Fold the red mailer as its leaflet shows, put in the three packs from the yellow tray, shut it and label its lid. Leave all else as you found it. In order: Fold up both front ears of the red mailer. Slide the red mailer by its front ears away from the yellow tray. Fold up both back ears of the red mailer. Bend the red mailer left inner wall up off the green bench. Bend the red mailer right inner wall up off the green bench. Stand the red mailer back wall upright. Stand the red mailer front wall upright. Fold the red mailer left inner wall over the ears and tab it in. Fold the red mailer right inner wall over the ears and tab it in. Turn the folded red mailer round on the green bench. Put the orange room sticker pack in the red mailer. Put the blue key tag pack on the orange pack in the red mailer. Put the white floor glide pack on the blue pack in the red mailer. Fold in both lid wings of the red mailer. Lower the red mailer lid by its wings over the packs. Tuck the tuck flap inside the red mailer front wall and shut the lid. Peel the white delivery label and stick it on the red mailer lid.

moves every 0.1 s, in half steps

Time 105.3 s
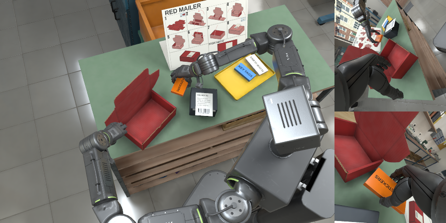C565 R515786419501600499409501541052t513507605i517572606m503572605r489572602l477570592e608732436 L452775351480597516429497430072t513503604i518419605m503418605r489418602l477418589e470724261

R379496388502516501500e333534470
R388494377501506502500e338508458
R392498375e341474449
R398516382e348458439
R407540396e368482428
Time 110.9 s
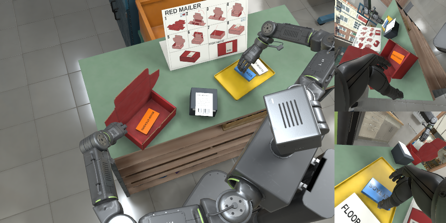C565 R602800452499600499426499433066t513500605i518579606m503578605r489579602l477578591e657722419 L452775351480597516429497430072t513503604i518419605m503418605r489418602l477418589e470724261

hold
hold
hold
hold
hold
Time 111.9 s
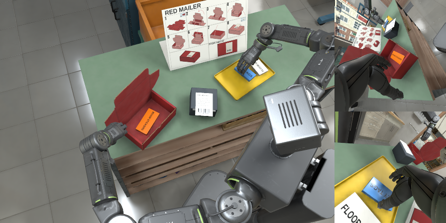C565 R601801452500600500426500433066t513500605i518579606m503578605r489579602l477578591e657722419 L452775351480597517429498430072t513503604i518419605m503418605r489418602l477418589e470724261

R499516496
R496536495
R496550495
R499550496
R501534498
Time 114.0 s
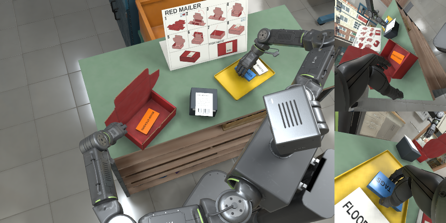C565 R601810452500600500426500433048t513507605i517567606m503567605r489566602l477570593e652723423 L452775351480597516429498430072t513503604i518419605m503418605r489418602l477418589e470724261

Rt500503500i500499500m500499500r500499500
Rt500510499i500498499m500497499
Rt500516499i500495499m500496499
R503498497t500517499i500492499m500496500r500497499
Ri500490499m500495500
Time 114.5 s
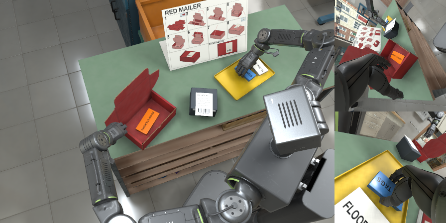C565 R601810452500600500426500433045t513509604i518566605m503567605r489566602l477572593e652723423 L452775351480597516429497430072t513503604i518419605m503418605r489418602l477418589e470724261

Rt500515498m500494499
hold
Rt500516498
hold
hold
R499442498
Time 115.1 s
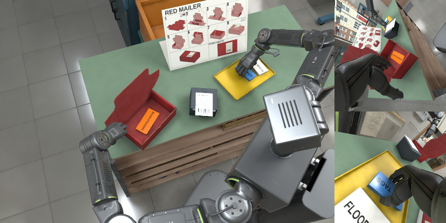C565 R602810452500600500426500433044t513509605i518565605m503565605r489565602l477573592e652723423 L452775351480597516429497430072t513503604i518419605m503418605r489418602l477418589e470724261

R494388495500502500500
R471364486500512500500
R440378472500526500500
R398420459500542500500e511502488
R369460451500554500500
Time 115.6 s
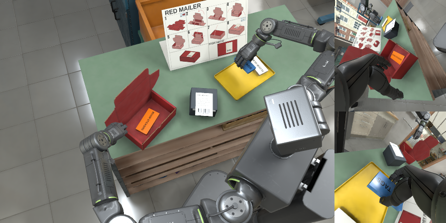C565 R592787449501600500417501444043t513509605i518565605m503565605r489565602l477573592e660721416 L452775351480597517429498430072t513503604i518419605m503418605r489418602l477418589e470724261

R352486444500560500500
R347496441501562502500
R346496439501562502500
R346496437499562504500
R346494437499562504500
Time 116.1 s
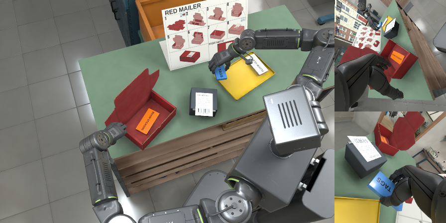C565 R559786437503600500401503487043t513509605i518565605m503565605r489565602l477574592e650721424 L452775351480597516429497430072t513503604i518419605m503418605r489418602l477418589e470724261

R344496438500562506500
R344496438502562506500e353506560
R344496438502560506500e327508549
R347494433503556503500
R353494425501550504500
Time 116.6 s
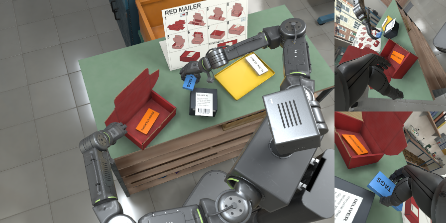C565 R525786424501600499405502532043t513509605i518565605m503565605r489565602l477574592e617723436 L452775351480597516429497430072t513503604i518419605m503418605r489418602l477418589e470724261

R364496407501536504500
R376496391e329520478
R385496380501508502500e334516461
R389496379e343510448
R393504379e351518434
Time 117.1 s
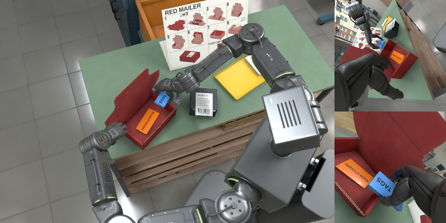C565 R497785401501600499412501548043t513509605i518565605m503565605r489565602l477574592e580726432 L452775351480597517429497430072t513503604i518419605m503418605r489418602l477418589e470724261

R399520386e368522427
R423564414
R451604448
R479612479
R494592495
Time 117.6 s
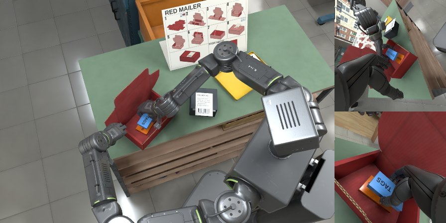C565 R480800384501600500412501548043t513509605i518565605m503565605r489565602l477574592e560736418 L451775351480597517429498430072t513503604i518419605m503418605r489418602l477418589e470724261

R502554501
hold
R504506501
hold
hold
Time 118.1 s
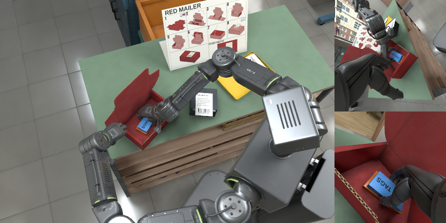C565 R480807384500600500412500548043t513509605i518565605m503565605r489565602l477574592e560741417 L452775351480597517429498430072t513503604i518419605m503418605r489418602l477418589e470724261

hold
hold
R503498503
hold
R505498503
hold
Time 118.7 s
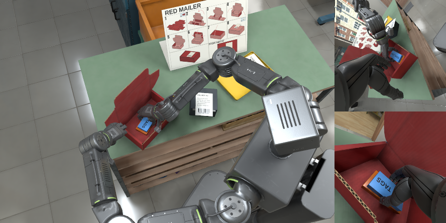C565 R480807385500600500412500548043t513509605i518565605m503565605r489565602l477574592e560741417 L452775351480597517429498430072t513503604i518419605m503418605r489418602l477418589e470724261

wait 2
R502498501t500513499i499493499m500497499
R502496501t500505500i500497500m500499500r500499500l500501500
R502494501t500499500i500501500m500501500r500501500e496492499
R502492499t500499500m500501500r500502500
R502490499t500499500i500502500m500502500r500502500l500502499
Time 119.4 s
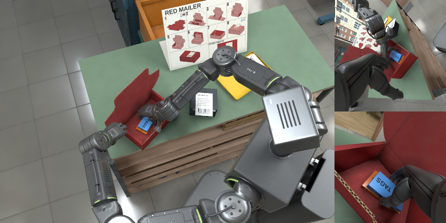C565 R480806385500600500412500548047t513507605i517567606m503566605r489566602l477575592e560740417 L452775351480597517429498430072t513503604i518419605m503418605r489418602l477418589e470724261

R504478499t500498500i500502500m500503500r500503500l500503499
R508432500t500496500i500506500m500506500r500506500l500505498
R519390507t500491500i500512500m500511500r500512500l500509496e512438528
R547388538t500491500i500512500m500512500r500512500l500508496
R578414573t500495500l500506497
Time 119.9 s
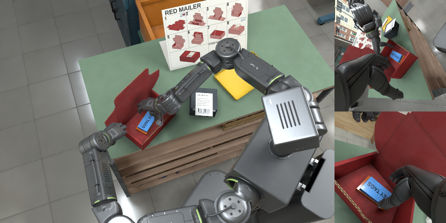C565 R483791387500600500412500548066t513499605i518578606m503577605r489577602l477581589e563731422 L451775351480597517429498430072t513503604i518419605m503418605r489418602l477418589e470724261

R602452603r500504500l499503499
R610480618l499500500e636476564
R615496622e645478553
R617500620501496498500l500498501e649478539
R624498607501490498500
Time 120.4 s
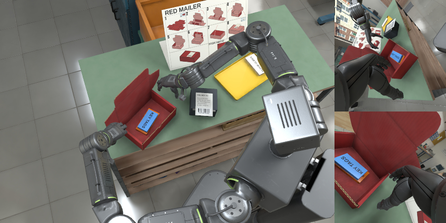C565 R506785412499600500412500547070t513498605i518581606m503581605r489581602l476583589e593725436 L452775351480597517429498430072t513503604i518419605m503418605r489418602l477418589e470724261

R633498596499482498500
R643498581500472500500
R650496570500464500500
R654496563500458500500
R654494561500458500500
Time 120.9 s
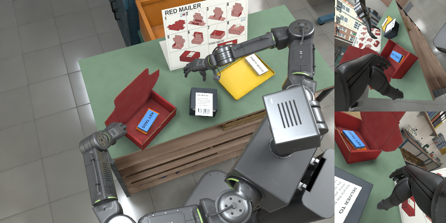C565 R538785430500600500404500526070t513498605i517581606m503581605r489581602l477581589e633722433 L452775351480597517429498430072t513503604i518419605m503418605r489418602l477418589e470724261

R653496559500458500500
R651496560499458498500
R652496561499456498500e595498428
R652494561499456498500e577506436
R653494559498456501500e562508442
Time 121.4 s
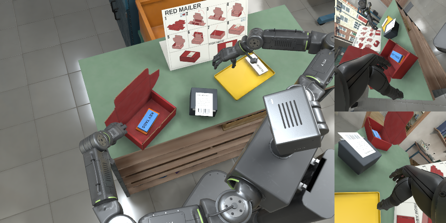C565 R572784444500600501400500494071t513498605i517581606m503581605r489581602l477581589e660721417 L452775351480597517429498430072t513503604i518419605m503418605r489418602l477418589e470724261

R653494559498456501500e543508456
R653496559500456500500e525510472
R651498560499456498500e514508483
R646514557499458498500e497506503
R634536550499460498500e483494522
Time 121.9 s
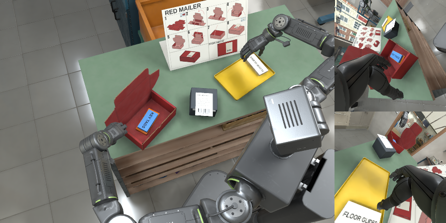C565 R606784457499600500407499462071t513498605i517581606m503581605r489581602l477581589e666723409 L452775351480597517429498430072t513503604i518419605m503418605r489418602l477418589e470724261

R592574535499472498500
R549602519
R518582505
R506542500501498496500
hold
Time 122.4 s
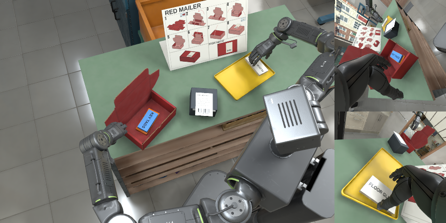C565 R618800462499600500413499451071t513498605i517581606m503581605r489581602l477581589e661722415 L452775351480597516429497430072t513503604i518419605m503418605r489418602l477418589e470724261

hold
hold
hold
hold
R497500497
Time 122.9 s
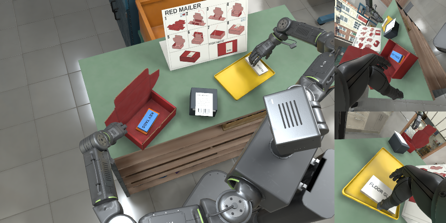C565 R618801462500600500413500451071t513498605i517581606m503581605r489581602l477581589e661722416 L452775351480597516429497430072t513503604i518419605m503418605r489418602l477418589e470724261

R496498495
R496498495
hold
hold
R499528496
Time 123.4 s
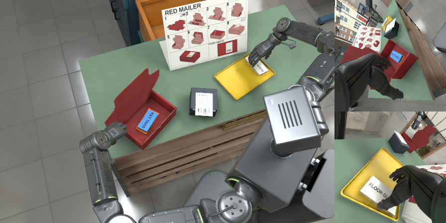C565 R617801462500600500413500451071t513498605i517581606m503581605r489581602l477581589e661722416 L452775351480597516429497430072t513503604i518419605m503418605r489418602l477418589e470724261

R497554497
R494554493
R489532493
R492516494
R498510494
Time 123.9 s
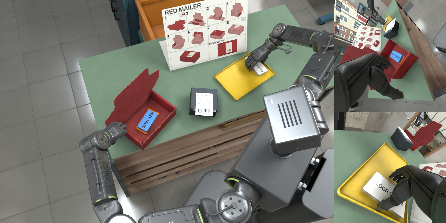C565 R616810461500600500413500451071t513498605i517581606m503581605r489581602l477581589e656723419 L452775351480597516429497430072t513503604i518419605m503418605r489418602l477418589e470724261

hold
hold
hold
Rt500502500i500498500m500497500r500497500l500498501
R499498498t500504500i500496500m500495500r500495500l500496502
R499498496m500495500r500495500
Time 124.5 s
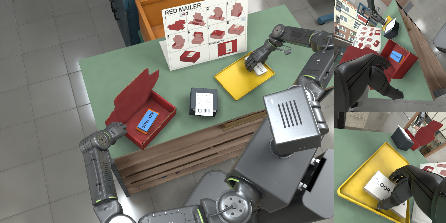C565 R616810461500600500413500451067t513499605i517579606m503579605r489579602l477580590e656723420 L452775351480597516429497430072t513503604i518419605m503418605r489418602l477418589e470724261

Rt499504500i500496500m500495500r500495500l500496502
Rt499504500i500496500m500495500r500495500l500496501
Rt500504500i500496500m500495500r500495500l500495501
Rt500504500i500496500m500495500r500495500l500496500
Rt500504500i500496500m500495500r500495500l500499499
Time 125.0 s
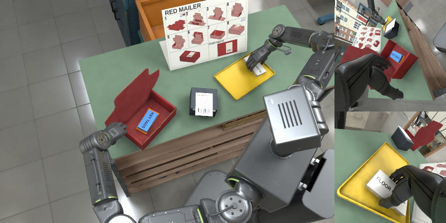C565 R616810461500600500413500451055t513504605i517573606m503572605r489571602l477570593e656723420 L452775351480597516429497430072t513503604i518419605m503418605r489418602l477418589e470724261

Rt500499500i500496500m501500500r500495500l500501499
Ri500496500m500501500r501500500l499502498
Ri500501500m501500500r501500500
Rt500508500i500499500m500498500l499498498
Rt500514500i500496500m500496500r500499500
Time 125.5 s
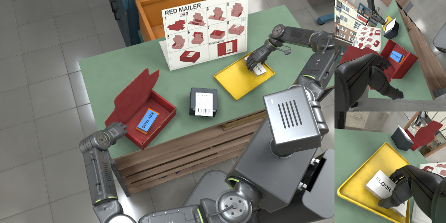C565 R616810461500600500413500451055t513503605i517571606m504571605r490569602l477570592e656723420 L452775351480597516429497430072t513503604i518419605m503418605r489418602l477418589e470724261

Rt501517499i500493499m500495499r500498500l500498500
Rt500515499i500492499
R499498498t500515499i500491499m500494499r500497500l500499500
Rl500498500
R499498496
R499498496r500497500
R499498496
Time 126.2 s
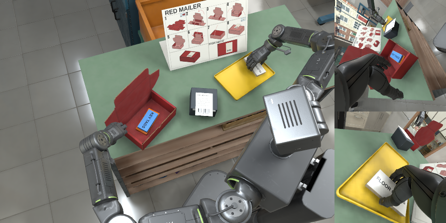C565 R615810461500600500413500451050t513507605i517570605m503569605r490568602l477566592e656723420 L452775351480597516429497430072t513503604i518419605m503418605r489418602l477418589e470724261

R499498496
hold
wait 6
R499442496
R496390495t499515499
R475364485500508500500
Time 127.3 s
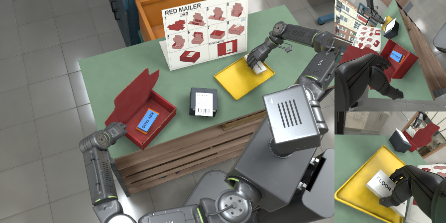C565 R615802461500600500413500451050t513507605i517569605m503569605r490568602l477566592e660722416 L452775351480597516429497430072t513503604i518419605m503418605r489418602l477418589e470724261

R441376471500518500500
R402418456500530500500
R371458446500536500500e503500495
R355486441501542502500
R350494438501542502500
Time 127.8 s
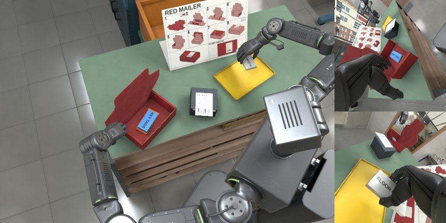C565 R593786452502600500404502471050t513507605i517569605m503569605r490568602l477565592e664721412 L452775351480597516429498430072t513503604i518419605m503418605r489418602l477418589e470724261

R352498435499544502500
R351496434499544504500
R349496432499544504500
R347496433501542504500
R347496435501542504500
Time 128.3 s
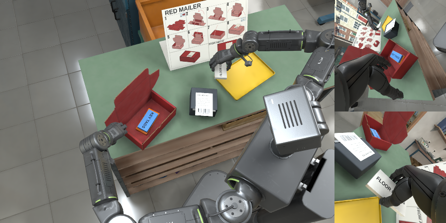C565 R560786439502600500400502504050t513507605i517569605m503569605r490568602l477565592e652720423 L452775351480597516429497430072t513503604i518419605m503418605r489418602l477418589e470724261

R347496435501542504500
R348496437501544504500e352514565
R349496434501544504500
R350496432501542504500
R355496426501536502500
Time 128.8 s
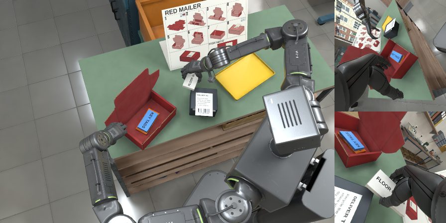C565 R527786425501600500407501536050t513507605i517569605m503569605r490568602l477565592e620724436 L452775351480597516429497430072t513503604i518419605m503418605r489418602l477418589e470724261

R363496411501526502500
R374496398501516502500e328518484
R384496384502508501500e337516469
R391496380e343512455
R393496377e349504442
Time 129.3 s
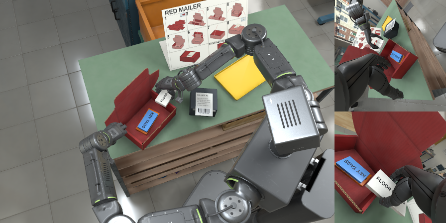C565 R499785403501600500412501547050t513507605i517569605m503569605r490568602l477565592e583728433 L452775351480597516429497430072t513503604i518419605m503418605r489418602l477418589e470724261

R396504383e359496431
R412540401e383512428
R432576426e413540432
R461592459e450552450
R483582484499500502500e479548471
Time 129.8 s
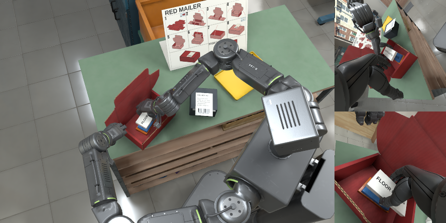C565 R480795383501600500412501547050t513507605i517569605m503569605r490568602l477565592e559733418 L451775351480597517429498430072t513503604i518419605m503418605r489418602l477418589e470724261

R498554501
hold
R504506501
hold
hold
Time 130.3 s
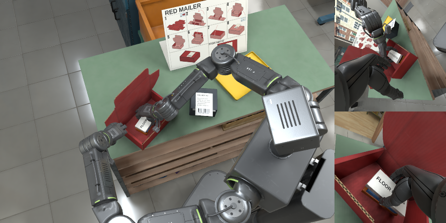C565 R479802383500600500412500548050t513507605i517569605m503569605r490568602l477565592e558737417 L452775351480597517429498430072t513503604i518419605m503418605r489418602l477418589e470724261

hold
hold
R505498503
R506498505
hold
Rt498515499r500497499
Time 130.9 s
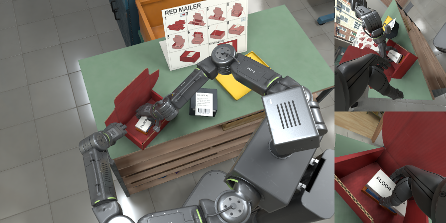C565 R479802384500600500412500548050t513507605i517569605m503569605r490568602l477565592e559737417 L452775351480597517429498430072t513503604i518419605m503418605r489418602l477418589e470724261

hold
hold
Rt500509500i500495500m500497500r500498500
R504496501t501502500i500499500m500499500r500499500
Rt501499500i500501500m500501500r500501500l500501500
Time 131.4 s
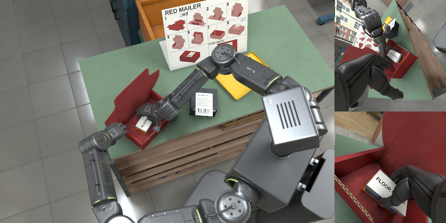C565 R479802384500600500412500548052t512505605i517569605m503569605r490569602l477566592e559737417 L452775351480597517429498430072t513503604i518419605m503418605r489418602l477418589e470724261

R502494501t500499500i500502500m500502500r500502500l500502500
R502490499t500499500i500503500m500503500r500503500l500503500
R504478501t500498500i500503500m500503500r500503500l500503500
R512446507502496499500t500493500i500508500m500508500r500510500l500510499
R519414515502488501500t500493500i500509500m500510500r500511500l500513498
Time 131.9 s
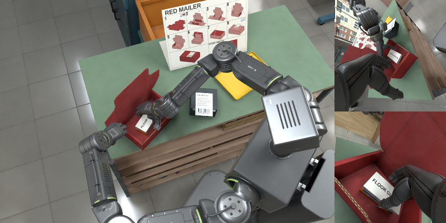C565 R480796384500600501411500546064t512500605i517576605m503576605r490576602l476573591e559735418 L451775351480597517429498430072t513503604i518419605m503418605r489418602l477418589e470724261

R526402524509468502500t500495500m500508500e540434542
R530412531513446502500e551432545
R531430535517432501500l500502499e559436545
R530444537517428501500
R529452535519426501500
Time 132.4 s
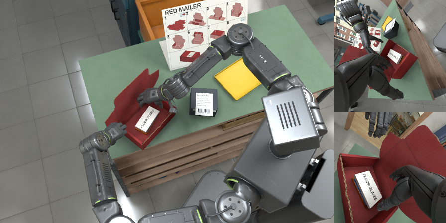C565 R486779391496599511400496504072t512497605i518581605m503582605r490582602l476582589e570721428 L452775351480597517429498430072t513503604i518419605m503418605r489418602l477418589e470725261

R527454536519426501500
R527456534520426503500
R527456534518426503500
R529456533518426503500e546458514
R527456536517426501500e536470510 L506494505
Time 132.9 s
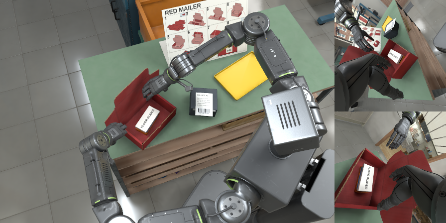C565 R491771399487597520411497454072t512497605i518581605m503582605r490582602l476582589e583712433 L452775351480597517429498430072t513503604i518419605m503418605r489418602l477418589e470725261

R525458536519426501500 L524474532502504506500
R522460537521424500500 L543450562505510509500
R514466542523424500500 L550434583505522517500
R505474544524426497500 L540434586502534522500e491468584
R493484548528428496500 L506452569496550528500e494472593
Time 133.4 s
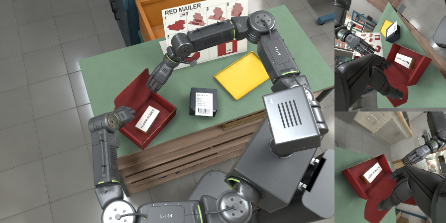C565 R494762409473593525455511411072t512497605i518581605m503582605r490582602l476582589e587711434 L459764366473594522420490441072t513503604i518419605m503418605r489418602l477418589e468720271

R485494548529430493500 L474476547493562531500
R480514546529436493500 L456508528490566530500
R480530539525446495500 L453528518491560528500
R486528525518464497500 L469528509493540519500
Re481508491 Le504484528
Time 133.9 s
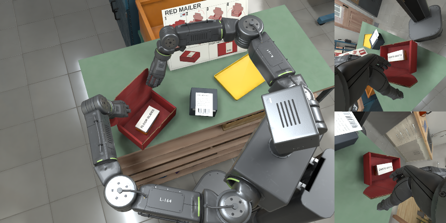C565 R490766418466590528495529404072t512497605i518581605m503582605r490582602l476582589e577714431 L450766372466589529406471480072t513503604i518419605m503418605r489418602l477418589e469719287

hold
hold
hold
hold
hold
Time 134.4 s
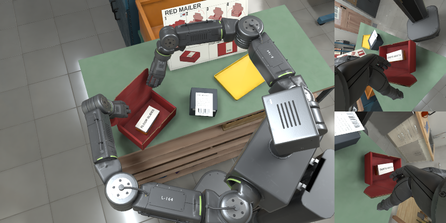C565 R490766418466589529496529405072t512497605i518581605m503582605r490582602l476582589e577714431 L450766372465589529407470480072t513503604i518419605m503418605r489418602l477418589e469716288

hold
R501500498
hold
hold
R501498498
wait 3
R502512501499498498500t500504500i500495500m500495500r500495500l500499500 L499512498498502499500t500494500i500506500m501505500r500504500l500501501
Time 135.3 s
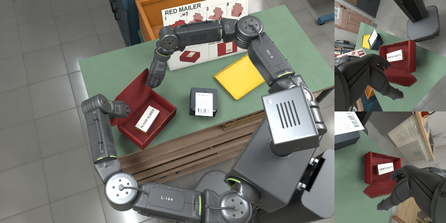C565 R489766418466589529496529405072t512497605i518581605m503582605r490582602l476582589e576714431 L450766372465589529407470480072t513503604i518419605m503418605r489418602l477418589e469716288

R503526503499496496500 L497528497498504499500e503508516
R504538505500494494500i500495500m500495500r500495500l500498501 L494538495495506497500t500494500m500505500r500504500l500502501e504506522
R506538505498494494500t500503500i500495500m500495500r500495500l500494503 L494538493495506497500t500494500i500506500m500505500r500504500l500504502e504506520
R507524502493506496500t500503500i500495500m500495500r500495500l500488503 L500522494495494491500t500494500i500506500m500505500r500504500l500505502
R507506496484520496500t500503500i500495500m500495500r500495500l501490502 L505506494498480486500t500494500i500506500m500505500r500504500
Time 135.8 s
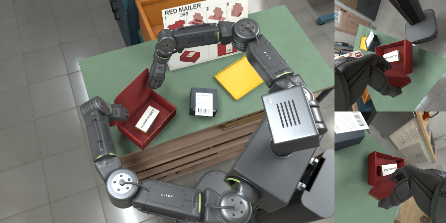C565 R490773419468591527499528404059t512502605i517573605m503574605r490574602l476575591e575717430 L449773371469591527405472483055t513495604i517428605m503426605r489424602l477422591e470718291

R508494493483532499500t500503500i500495500m500495500r500495500 L508494493501468483500t500500501i500505500m500505500r500504500l500505501
R508490491481536499500t500498500i500495500m500495500r500495500l500497500 L508490493503464482500t500502500i500505500m500505500r500504500l500505501
R508490491482538501500i500495500m500495500r500495500l500501500 L510492493503462482500i500505500m500505500r500505500l500505500
R508492491482538501500i500495500m500495500r500495500l499501500 L510492493503462482500i500505500m500505500r500505500l500499500
R510492491484536501500i500495500m500495500r500495500 L513492494503464482500i500505500m500505500r500505500
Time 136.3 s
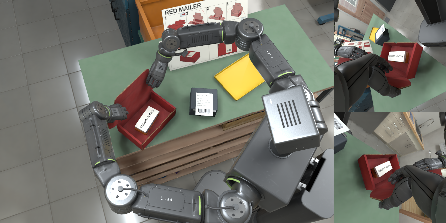C565 R491772417475595521474514405053t510501605i517566605m503567605r490567602l478572592e579719432 L451772370475595520410485459048t511495604i517436605m504433605r489431602l478427591e469719286

R509492489485534498500t502499500i500495500m500495500r500495500 L515490494501466483500i500505500m500505500r500505500l499499500
R508492485485534498500i500495500m500495500r500495500 L517492493502466485500i500505500m500505500r500505500
R508494483485532498500t503499500i500495500m500495500r500495500 L517494493502466485500i500505500m500505500r500505500
R507494481487530500500i500495500m500495500r500495500e512486505 L518494497502470487500i500505500m500505500r500505500e496504487
R507494481489526499500i500495500m500495500r500495500 L518494499501474489500i500505500m500505500r500506500e498498486
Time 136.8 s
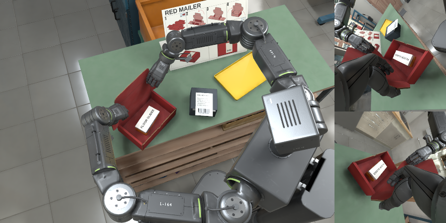C565 R493771414482597516451505413046t509500604i517558605m503559605r490560602l479573591e583718433 L454771369481597515422495438041t510495604i517443605m504441605r490438602l479425591e468719281

R504494480492524500500i500495500m500495500r500495500 L521494500502476491500i500505500m500505500r500506500
R503496480492524500500i500495500m500495500r500495500 L521496502502476491500i500505500m500505500r500506500
R499496482494522502500i500495500m500495500r500495500 L520496503502478493500i500505500m500505500r500506500
R499498482494518502500i500495500m500495500r499495500 L518496505503482495500i500505500m500505500r500506500
R497498484497514503500i500495500m500495500r499495500 L516496506504486499500i500505500m500505500r500506500
